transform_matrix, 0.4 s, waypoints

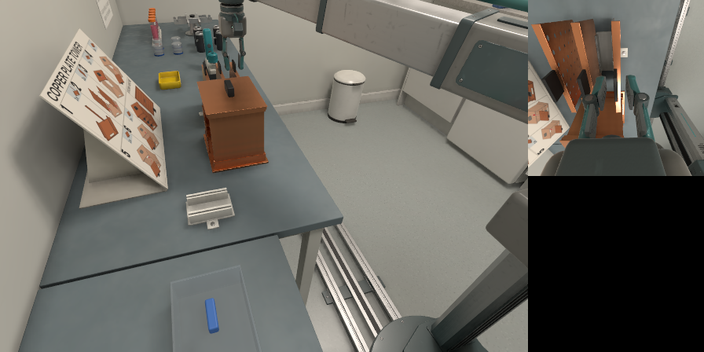R 426 -817 157, 3 0 -100, -100 0 -3, 29. Base. Camera 583 58 480, -21 -72 -66, -96 28 0
matrix: -0.001 -1.000 0.028 0.426 -1.000 0.001 0.001 -0.817 -0.001 -0.028 -1.000 0.157; gripper: 0.029
base: 0.000 0.000 0.000

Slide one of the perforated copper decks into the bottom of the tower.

matrix: -0.002 -1.000 0.028 0.426 -1.000 0.002 -0.002 -0.817 0.002 -0.028 -1.000 0.154; gripper: 0.000
